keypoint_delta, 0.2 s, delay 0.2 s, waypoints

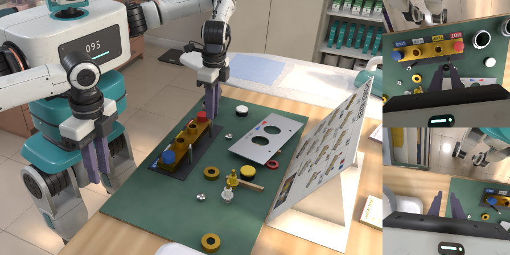R -209 589 658, 0 100 0, 44 0 90, 26. L 66 644 1000, 1 100 1, 44 -1 90, 20. Base. Camera 762, 0 57 82, 100 0 0

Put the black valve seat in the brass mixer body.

R501501500499500501499500501 L418522442490501480508500517 B500500500
